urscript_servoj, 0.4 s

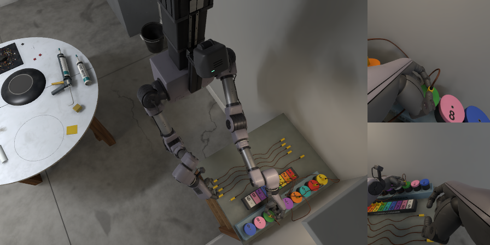R joints 29 -3 120 22 -103 47, 563 -146 206, 8 71 -70, 96 -24 -13, 9, tips 15 30 108, 22 63 109, 5 44 74, -11 40 66, -27 37 59. L joints 61 -17 31 -12 -40 71, 823 29 125, 38 -64 -67, -81 -58 10, 0, tips 16 -36 109, 22 -56 109, 5 -45 63, -12 -43 56, -28 -40 51. Torso joints 513. Base. Camera 599 -344 1367, -33 19 -92, 51 86 -1
servoj([0.5125, -0.0539, 2.0903, 0.3910, -1.7995, 0.8240]) # right
rq_move(232) # right
set_thumb([0.015, 0.030, 0.108]) # right
set_index([0.022, 0.063, 0.109]) # right
set_middle([0.005, 0.044, 0.074]) # right
set_ring([-0.011, 0.040, 0.066]) # right
set_little([-0.027, 0.037, 0.059]) # right
servoj([1.0649, -0.2968, 0.5453, -0.2024, -0.6953, 1.2357]) # left
rq_move(255) # left
set_thumb([0.016, -0.036, 0.109]) # left
set_index([0.022, -0.056, 0.109]) # left
set_middle([0.005, -0.045, 0.063]) # left
set_ring([-0.012, -0.043, 0.056]) # left
set_little([-0.028, -0.040, 0.051]) # left
set_torso([0.513])
set_base([0.000, 0.000, 0.0000])

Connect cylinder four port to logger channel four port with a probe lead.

servoj([0.5135, -0.0546, 2.0907, 0.3905, -1.8009, 0.8244]) # right
rq_move(234) # right
set_middle([0.005, 0.044, 0.073]) # right
set_little([-0.027, 0.038, 0.059]) # right
servoj([1.0753, -0.2933, 0.5351, -0.1914, -0.7002, 1.2307]) # left
set_thumb([0.016, -0.035, 0.109]) # left
set_middle([0.005, -0.045, 0.062]) # left
set_little([-0.027, -0.040, 0.051]) # left
set_base([0.000, 0.000, 0.0003])
